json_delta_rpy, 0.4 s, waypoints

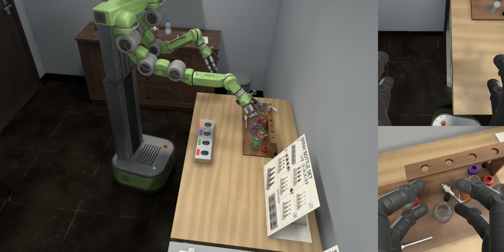R 846 -168 158, 74 -6 -67, -8 -100 0, 37, tips 18 -27 147, 18 26 147, -18 26 147, -18 -26 147. L 499 218 204, 58 9 -81, 15 -99 0, 126, tips 18 74 147, 18 -74 147, -18 -74 147, -18 74 147. Base. Camera 861 -1643 1254, -21 73 -65, 96 29 2

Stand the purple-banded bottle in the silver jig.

{"right": {"position": {"x": 5.6, "y": -2.4, "z": -33.7}, "index": {"index_x": 0.0, "index_y": 0.2, "index_z": 0.4}, "middle": {"middle_x": 0.0, "middle_y": 0.4, "middle_z": 0.4}, "ring": {"ring_x": 0.0, "ring_y": -0.4, "ring_z": 0.4}}, "left": {"position": {"x": -0.1, "y": 0.0, "z": 0.0}, "thumb": {"thumb_x": 0.0, "thumb_y": 0.1, "thumb_z": 0.0}, "index": {"index_x": 0.0, "index_y": -0.1, "index_z": 0.0}, "middle": {"middle_x": 0.0, "middle_y": -0.1, "middle_z": 0.0}, "ring": {"ring_x": 0.0, "ring_y": 0.1, "ring_z": -0.1}}}
